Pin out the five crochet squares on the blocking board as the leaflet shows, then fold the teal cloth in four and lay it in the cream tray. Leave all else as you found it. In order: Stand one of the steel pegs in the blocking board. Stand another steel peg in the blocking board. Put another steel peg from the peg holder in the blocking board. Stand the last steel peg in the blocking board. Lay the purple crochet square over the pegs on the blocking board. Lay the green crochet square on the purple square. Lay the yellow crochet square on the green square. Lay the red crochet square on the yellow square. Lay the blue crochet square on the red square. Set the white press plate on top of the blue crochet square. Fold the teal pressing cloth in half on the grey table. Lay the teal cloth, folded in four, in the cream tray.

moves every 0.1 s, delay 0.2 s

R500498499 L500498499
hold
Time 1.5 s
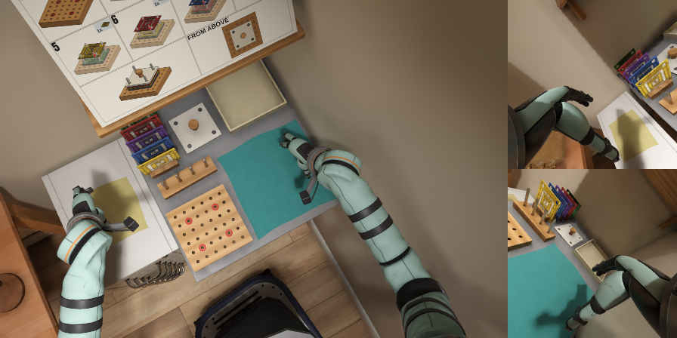C578 R534748312500600500442500582080t513490603i518589604m503590605e588708232 L425730278500600500558500418080t513510603i520411604m505411605e436694185

L500499498i501500500
Lm501500500
Li502500500m502500500
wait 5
L500498499e492495500
Le480488501
Le474482502
Le474478503
Le475475504
Le481478504
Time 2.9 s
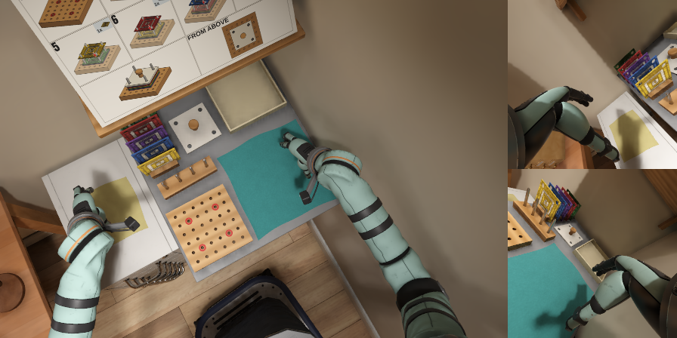C578 R534748312500600500442500581080t513490603i518589604m503590605e588708232 L425730278499600500558500418080t513510603i520411604m505411605e429689185

hold
hold
hold
hold
B501502495
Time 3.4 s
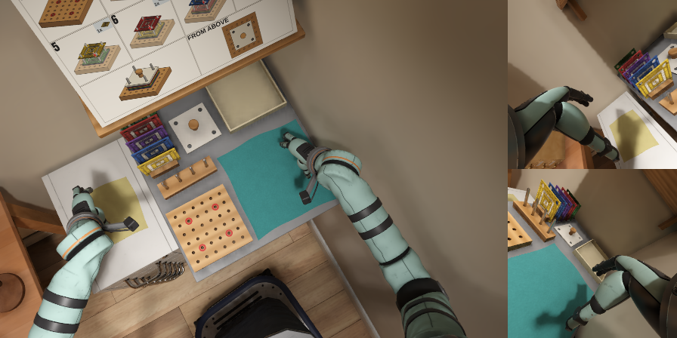C578 R534748312500600500442500582080t513490603i518589604m503590605e588708232 L425730278500600500558500418080t513510603i520411604m505411605e421681186

B503506483
B506511468
B509515454
B511519443
B512522435
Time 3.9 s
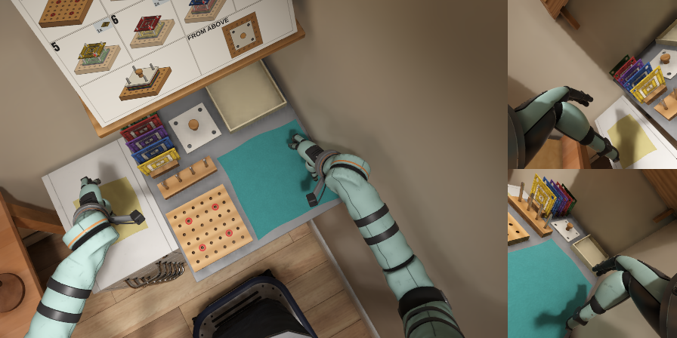C578 R541748310500600500448500585080t513490603i518589604m503590605e588708228 L429730284500600500552500415080t513510603i520411604m505411605e419681191

B513523431
B513522433
R501499499 B512520438
B510517447
B507514459
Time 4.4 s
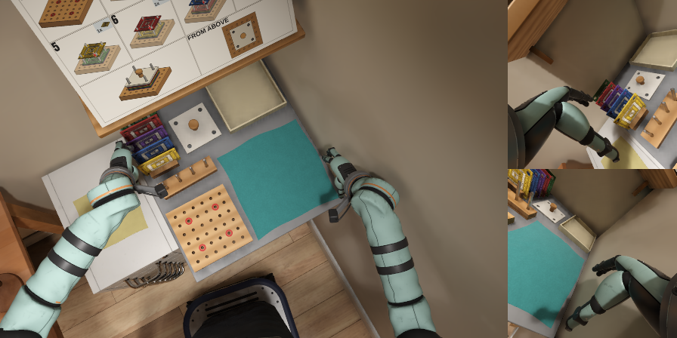C578 R559748300500600500470500596080t513490603i518589604m503590605e586708210 L444730302500600500529500404080t513510603i520411604m505411605e413681214

B505509474
hold
hold
hold
hold
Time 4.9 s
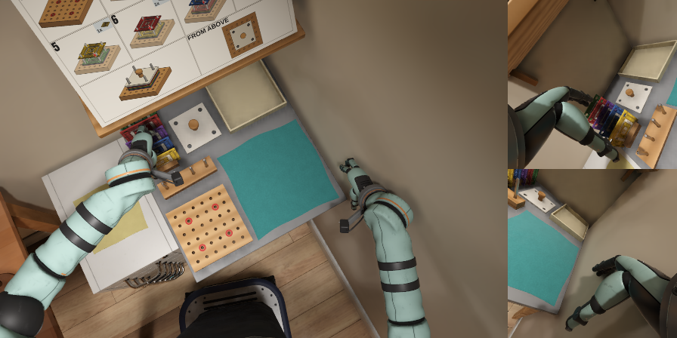C578 R566748295500600500481500598080t513490603i518589604m503590605e583708200 L452730309500600500519500402080t513510603i520411604m505411605e411681227

hold
hold
hold
R499498499
Re501504501 Le499503501
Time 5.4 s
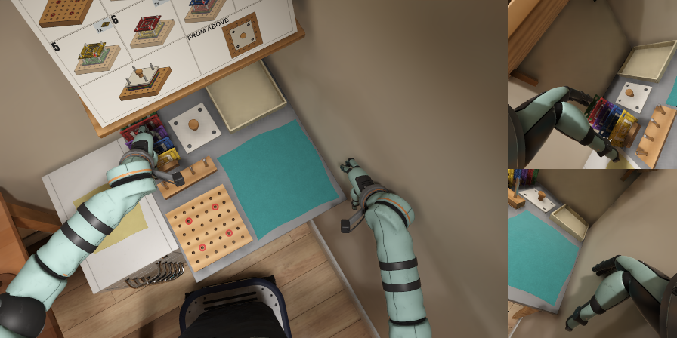C578 R566748295500600500481500598080t513490603i518589604m504590605e583708200 L453730309500600500519500402080t513510603i520411604m505411605e412681227

L500497498
R500498499e501510502 Le498508502
Re502512503 Le498509502
R499498499e503515503 Le497512503
Re503515503 Le497511504
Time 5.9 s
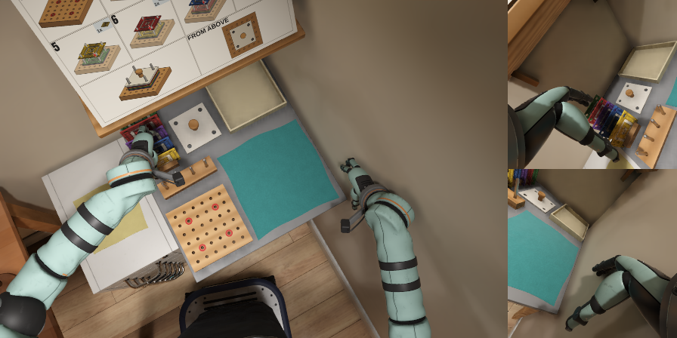C578 R566748295500600500481500598080t513490603i518589604m504590605e583710201 L453730309500600500519500402080t513510603i520411604m505411605e411683227

Re503516504 Le497513504
Re503517505 Le497514505
Re504518506 L500497499e497515505
Re504518507 Le497515506
Re504518507 Le497515506
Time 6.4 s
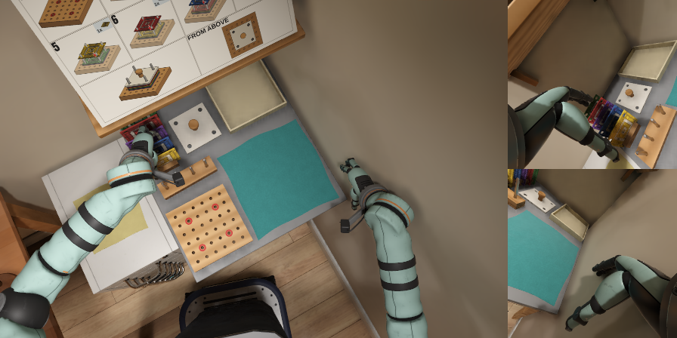C578 R566748295500600500481500598080t513490603i518589604m504590605e585719202 L453730309500600500519500402080t513510603i520411604m505411605e409690229

Re504518508 Le498514506
Re504517508 Le498515507
Re505517509 Le498515507
Re505517510 Le498515508
Re505517510 Le498515508
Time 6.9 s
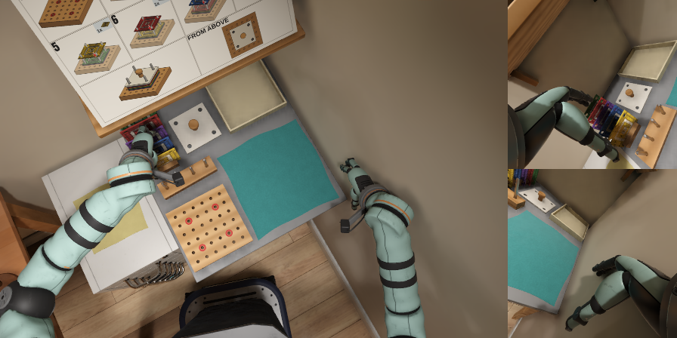C578 R566748295500600500481500598080t513490603i518589604m504590605e587729206 L453730309500600500519500402080t513510603i520411604m505411605e407699232

Re506516510 Le499514508
Re506515511 Le499514508
Re505513509 L500499499e499512507
R500499499e504510508 L500499499e499509506
Re503507506 Le500506505
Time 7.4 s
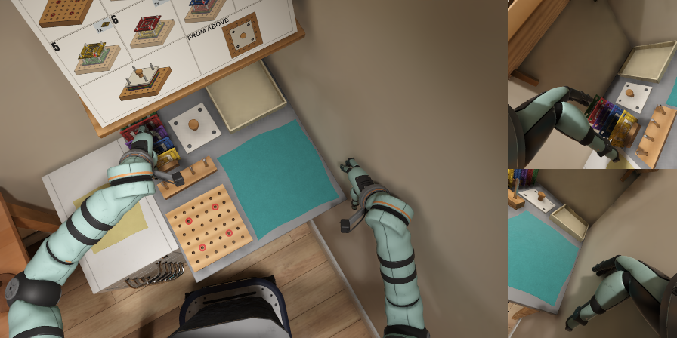C578 R566747295500600500481500598080t513490603i518589604m504590605e590738211 L453730309500600500519500402080t513510603i520411604m505411605e406707236

hold
R499500498e501504503 L499500498e500504502
L499500498
hold
R500498500
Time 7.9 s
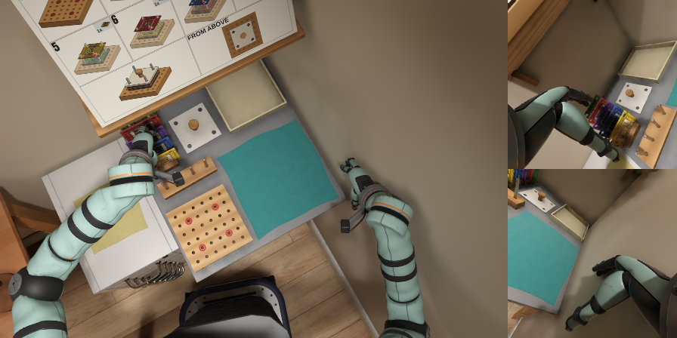C578 R566748295500600500481500598080t513490603i518589604m504590605e592741213 L453730309500600500519500402080t513510603i520411604m505411605e405710238

hold
hold
R485501498498496506500t500501500i500499500m500499500 L500507495500504500500t500499500i500503501m500501500
R470502497496493511500t500506501i500494501m500493500 L500514491500508500500t500494501i500509501m500507500
R463502497495492513500t500511501i500489501m500488500 L499516490500510500500t500489501i500514501m500512500
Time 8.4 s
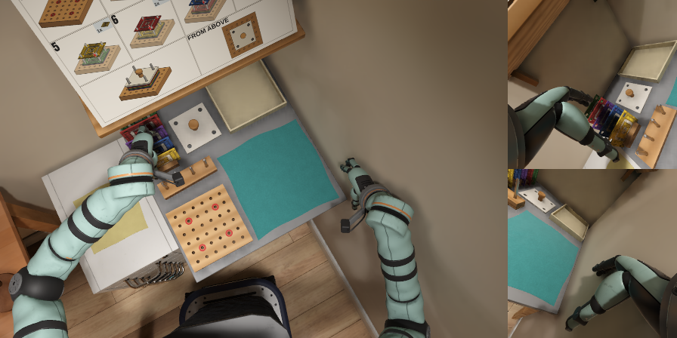C578 R565748295499600499480500598080t513490603i518589604m504590605e592742214 L453730309500600500518500402080t513510603i520411604m505411605e405711238

R461502497494491515500t500515501i500486501m500488500e487505510 L499516489500510500500t500485501i500512500m500512500
R460503496494491516500t500513500i500488500m500488500e484506509 L500515489500510499500t500487500i500510500m500512500
R461503497494491516500t500511500i500489500m500488500e484506508 L500515490500510499500t500488500i500511500m500512500
R461503496494491515500t500512500i500489500m500488500e483505508 L500516490500510500500t500488500i500511500m500512500
R461503496494491515500t500503500i500496500m500495500e481506508 L500515490500510500500t500488500i500511500m500512500
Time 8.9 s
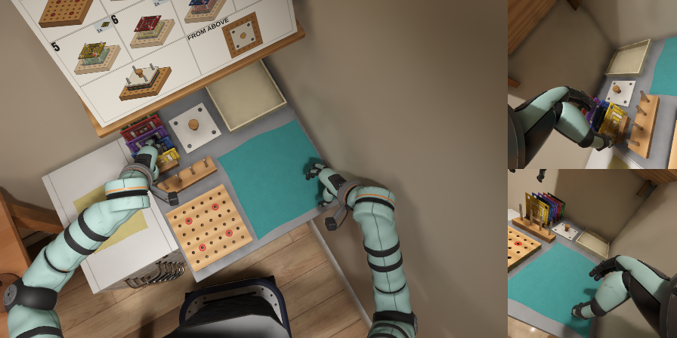C578 R544750293474595486464504593054t513506605i518572606m504574605e586744218 L453739304500600500500500400053t513494605i520429606m505427605e401716232

R461503496494491516500t500509499i500496499e480506507 L500514490500510500500t500489500i500511500m500512500
R461503497494492515500t500501500i500497500m500498500e479506506 L500514491500510500500t500491500i500506500m500505500
R465503497495493514500t500504500i500496500m500495500e479505505 L501512492500509500500t500497500i500504500m500505500
R471502497496494512500t500499500i500499500m500497500e482504504 L500510493500507499500t500499500m500501500
R483500497498496507500t501512498i500493499m500496499e489502503 L500505495t500495499i500505499m500504499
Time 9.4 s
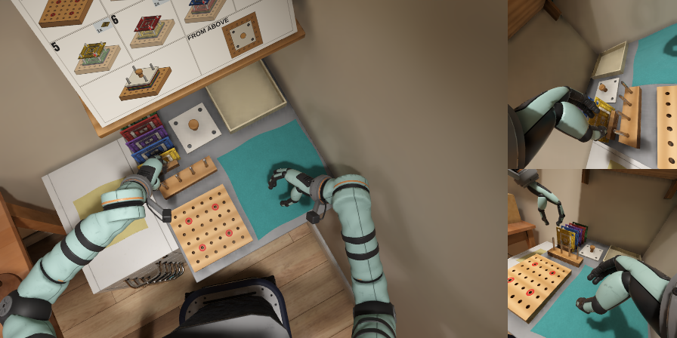C578 R522752291452582469448502585036t513516604i518563605m504565605e576747222 L453748299500600500481500402023t513478605i520444606m505442605e397720226

Rt500501500i500499500m500498500 L500500498500501500500t500498500i500501500m500502500
Rt500506499i500495499m500497499 Lt500495499i500502499m500503499
R500499499t499496500i500502500m500500501 Lt500501500i500498500m500500501
Rt500497500 Lt500501500i500499500
Rt500497501 L500499499m500499500
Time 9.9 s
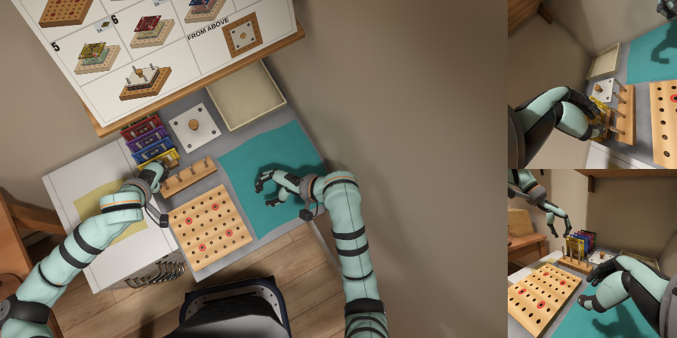C578 R516752290447577464444500583026t513521604i518559605m504560605e571748222 L453750298500600500476500403016t513475604i520447605m505446605e396721224

R500498499 L500499498
R500498498m500500499 L500498498
R500498498
hold
hold
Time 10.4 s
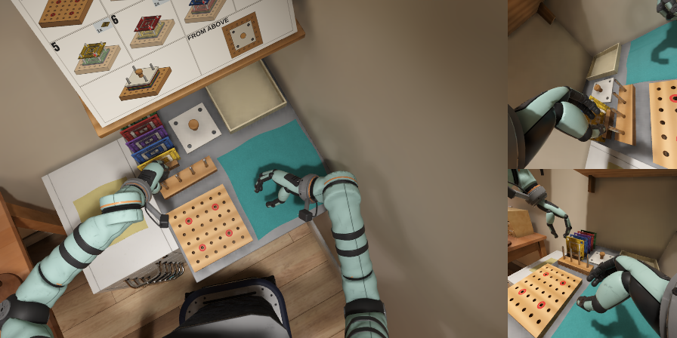C578 R516752289447577464444500583030t513518605i518560605m504561605e571748222 L454750298500600500476500403018t513476604i520446605m505445605e396721224

L500510499
L499521498
L499525498
L499524499500501500500
L499522499
L499518499
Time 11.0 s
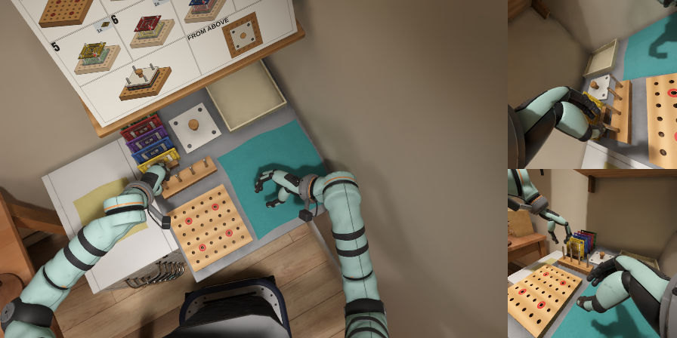C578 R516752289447577464444500583030t513518605i518560605m504561605e572748222 L453758298500600500476500403018t513476604i520446605m505445605e396724222

L500510499
hold
hold
hold
hold
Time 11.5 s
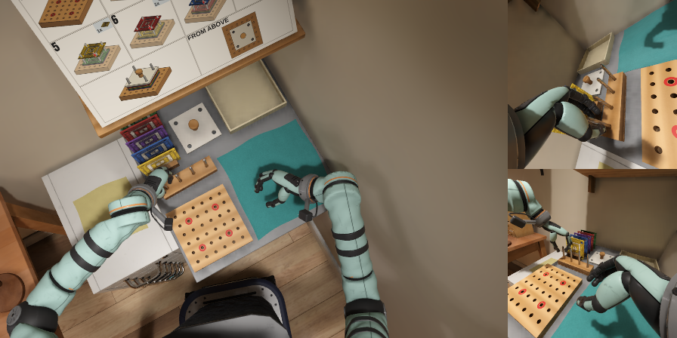C578 R516752289447577464444500583030t513518605i518560605m504561605e572748222 L453766298500600500475500403018t513476604i520446605m505445605e398727220

hold
L500498499
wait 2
Lt500498500i500502500m500502500
Lt500495500i500505500m500504500
Lm500504500
Lt500496500i500505500m500505500
Lt500496500i500505500m500505500
Lt500496500i500505500m500505500
Lt500496500i500506500m500505500
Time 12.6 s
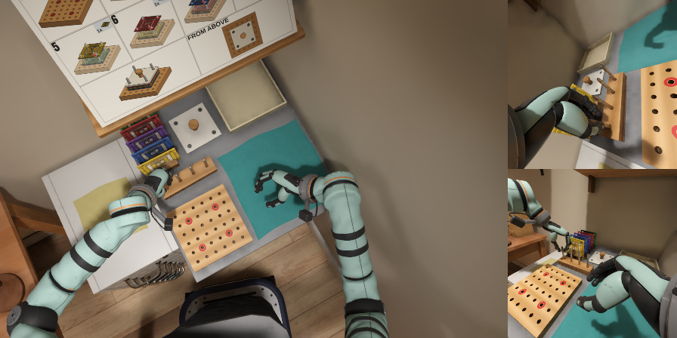C578 R516752289447577464444500583030t513518605i518560605m504561605e572748222 L453766298500600500475500403007t513471604i520451605m505450605e398727220

Lm500501500
Lt500497499i499501499m500501499
Li499500499
L500497499t500496499i500501499m500504499
L500487499
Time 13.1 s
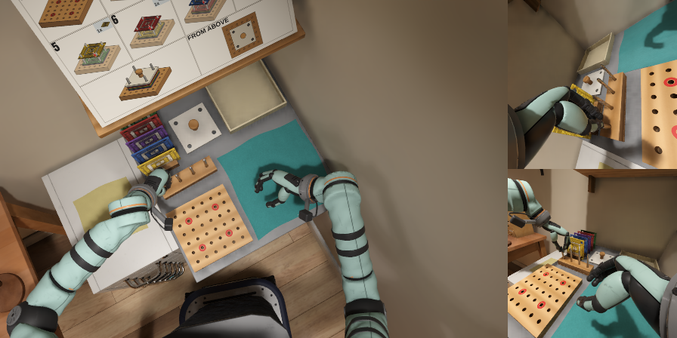C578 R516752289447577464444500583030t513518605i518560605m504561605e572748222 L453766298500600500475500403000t513467604i520457605m505453605e398727220

L500477497t500496499
L505476490
L512481480
L519490468
L524497459
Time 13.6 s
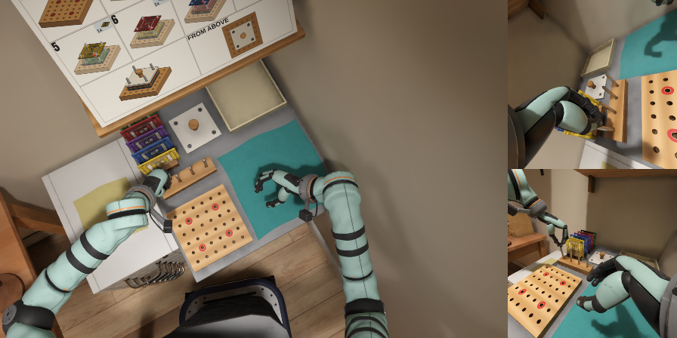C578 R516752290447577464444500583030t513518605i518560605m504561605e572748222 L454758296500600500475500403000t513465604i520457605m506456605e396725221

L526499456
L527500455
L527501455
L526501457
L522500463
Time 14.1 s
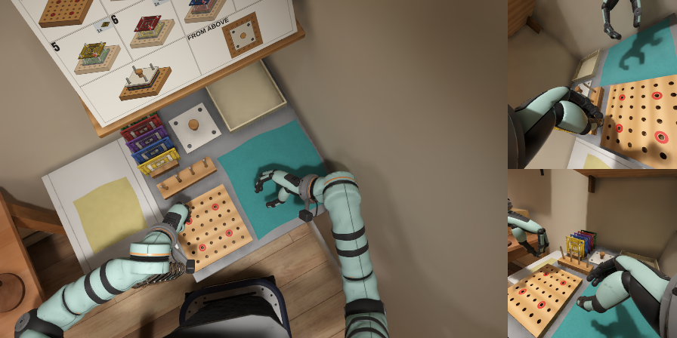C578 R516752289447577464444500583030t513518605i518560605m504561605e572748222 L469756273500600501475500403000t513465604i520457605m506456605e399731216

L517499471
L509499484
hold
hold
hold
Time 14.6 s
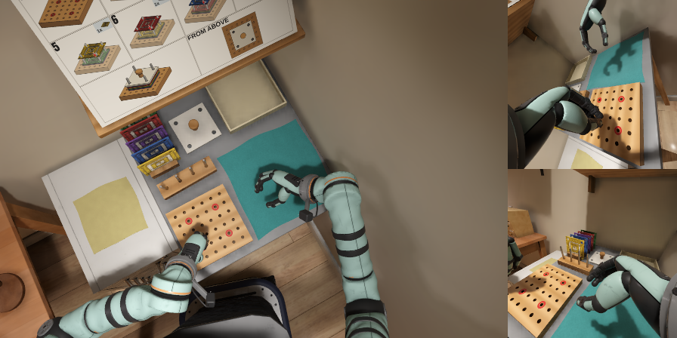C578 R516752289447577464444500583030t513518605i518560605m504561605e571748222 L478756259500600500475500403000t513465604i520457605m506456605e407739210

hold
hold
L492499510t500499500i499501500m500499500e491492506
L483499524t500504500i500496500m500495500
L478498533t500509501i501490501m500491501
L475498537t500510500i500489500m500490500
